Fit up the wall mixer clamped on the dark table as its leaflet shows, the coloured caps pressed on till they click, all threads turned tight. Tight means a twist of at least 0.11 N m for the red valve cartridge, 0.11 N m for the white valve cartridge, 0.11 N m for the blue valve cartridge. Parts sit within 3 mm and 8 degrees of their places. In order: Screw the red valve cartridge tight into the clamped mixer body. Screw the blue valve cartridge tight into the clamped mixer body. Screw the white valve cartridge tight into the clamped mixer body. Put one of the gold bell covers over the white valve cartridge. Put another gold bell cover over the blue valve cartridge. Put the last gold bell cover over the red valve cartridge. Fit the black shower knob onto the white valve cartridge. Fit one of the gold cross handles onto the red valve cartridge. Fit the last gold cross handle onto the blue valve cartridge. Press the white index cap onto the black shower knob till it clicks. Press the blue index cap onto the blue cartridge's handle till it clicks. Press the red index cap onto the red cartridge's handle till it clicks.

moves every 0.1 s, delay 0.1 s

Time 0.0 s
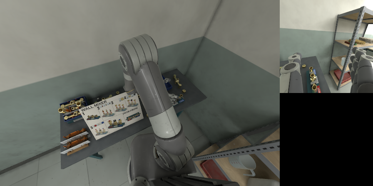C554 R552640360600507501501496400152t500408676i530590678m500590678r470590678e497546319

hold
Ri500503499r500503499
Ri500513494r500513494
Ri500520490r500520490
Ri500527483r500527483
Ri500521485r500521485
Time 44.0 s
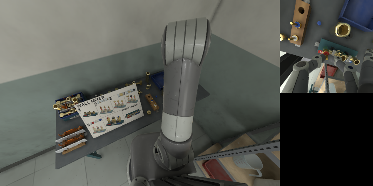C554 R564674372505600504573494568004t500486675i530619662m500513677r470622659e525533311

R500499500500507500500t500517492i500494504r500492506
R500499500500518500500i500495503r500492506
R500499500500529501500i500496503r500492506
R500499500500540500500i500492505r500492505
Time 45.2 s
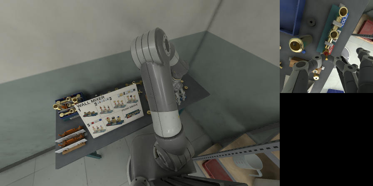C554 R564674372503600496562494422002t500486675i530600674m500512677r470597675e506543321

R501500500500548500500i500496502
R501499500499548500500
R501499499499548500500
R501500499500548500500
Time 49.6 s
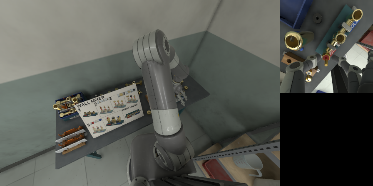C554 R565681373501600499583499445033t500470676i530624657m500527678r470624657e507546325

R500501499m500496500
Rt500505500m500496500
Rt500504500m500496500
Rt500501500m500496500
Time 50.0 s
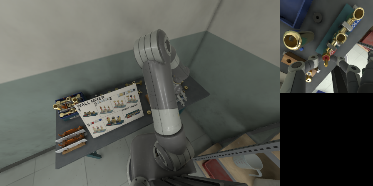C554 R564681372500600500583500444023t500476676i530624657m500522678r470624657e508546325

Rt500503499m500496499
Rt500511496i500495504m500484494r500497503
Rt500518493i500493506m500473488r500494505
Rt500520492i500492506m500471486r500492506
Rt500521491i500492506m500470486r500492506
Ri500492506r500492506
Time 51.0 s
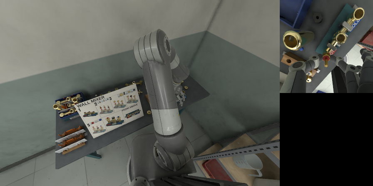C554 R564682372500600500583500445018t500478675i530608669m500519677r470609668e508546325

R500500500500513500500i500492504r500493504
R500500500500516500500i500492504r500493504
R500499500500517500500
R501499500500516500500i500496502r500494503
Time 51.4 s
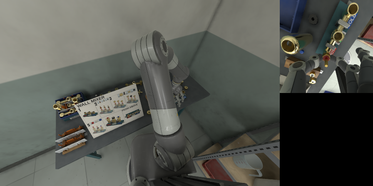C554 R564682372500600500573500432018t500478675i530598674m500519677r470600673e506548326

R501500500500516500500
R501500500501517500500
R501499500501516500500
R501499500500512500500
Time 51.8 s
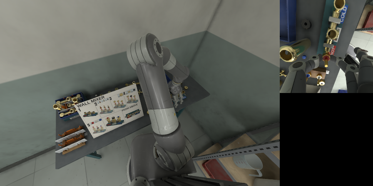C554 R564682372500600500554500416018t500478675i530595676m500519677r470595676e502550327

R501500500500508500500
R500500500500497500500
hold
hold
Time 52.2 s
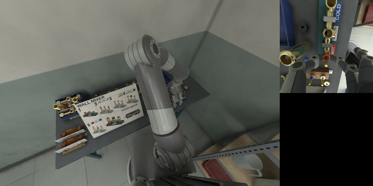C554 R564682372501600500548500412018t500478675i530595676m500519677r470595676e501551327

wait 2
R500499500t500511496m500483494
R500498500t500501500m500498500
Rt500499500m500501500
R500498500t500498500m500502500
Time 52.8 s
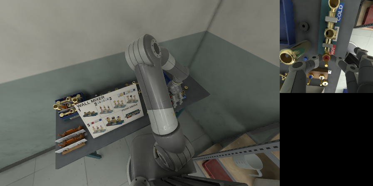C554 R564681372501600500549500413019t500477676i530595676m500520678r470595676e501551327

Rt500497499m500503499
Rt500495499i500507497m500505499r500507497
Rt500495500i500517491m500505500r500516492
Ri500522486r500517491
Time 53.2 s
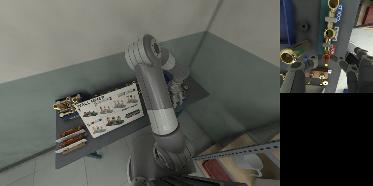C554 R564681372500600500548500412026t500474675i530596676m500524677r470596675e501550327

R500499500i500519487r500516489
R501494500i500513490r500513490
R500486500t500503500i500509493m500497500r500512490
R500473499500499500500t500504500m500496500
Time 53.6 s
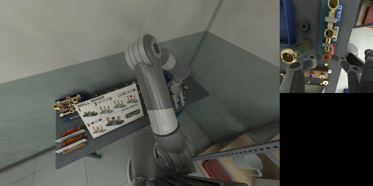C554 R564680372500600500548500412033t500471676i530620661m500527678r470617663e501550326

R497465499500496500500t500504500m500496500
R488474499500490500500t500504500m500496500
R478487499500485499500t500501500m500500501
R474496500499482499500t500505499i500498501m500492498r500498502
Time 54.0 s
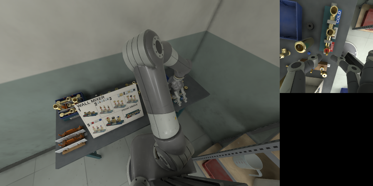C554 R562668372500600501555500416025t500475675i530625657m500523678r470624657e501543318

R475500500499481499500t500502500i500499500m500498500r500501500
R477502499500481499500t500506498i500499501m500490496r500498502
R477503499500482499500t500501501i500502499m500501501r500501499
R479503499499482499500t500504499i500498502m500493498r500498502
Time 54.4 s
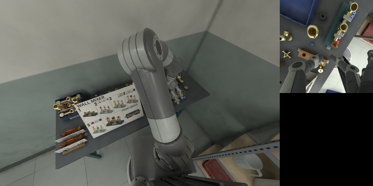C554 R551667372502600501576499435016t500478675i530624657m500518677r470624657e499539310

R479503500499481499500t500498501i500500499m500504502r500501499
R479504500500482500500
R479504499499482500500t500498501i500505496m500505502
R479504499499482499500
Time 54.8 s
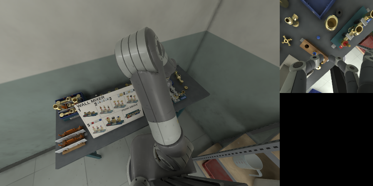C554 R542669372503600501591497459015t500479675i530620661m500517677r470624658e498538306

R478506500500482499500
R478508499500482499500
R479509499499484499500
R483510499499487500500
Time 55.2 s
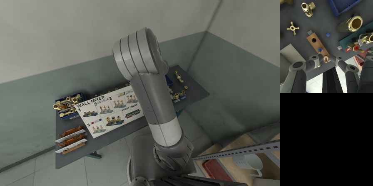C554 R532671372505600501599495486018t500478676i530623658m500519678r470624657e497537304

R488511500499490500500
R494510500500494500500
R498508500500497500500
R500505499
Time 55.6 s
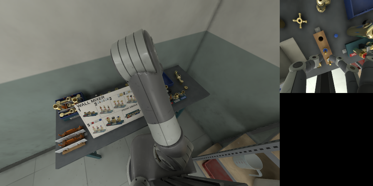C554 R526676372506600500600494502018t500478676i530623658m500519678r470624657e495538306

R500502500
hold
hold
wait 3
R500503500
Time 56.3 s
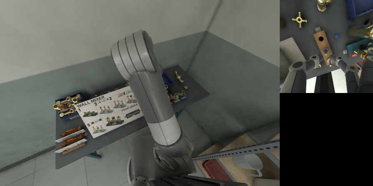C554 R526677372506600500600494503018t500478676i530623658m500519678r470624657e495539307

R500507500
R500512499
R500516499500499500500t500504500i500501499m500495500
R500514500t500505500
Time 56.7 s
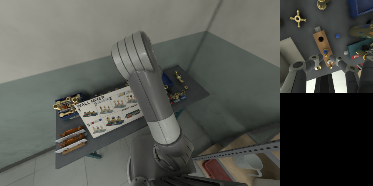C554 R526681372506600500600494503018t500478676i530623658m500519678r470624657e495540309

R500510500t500505500m500494500
R501506500t500505500i500502498
Rt500502499i500502498m500495498
Rt500508497i500499500m500487495r500495504
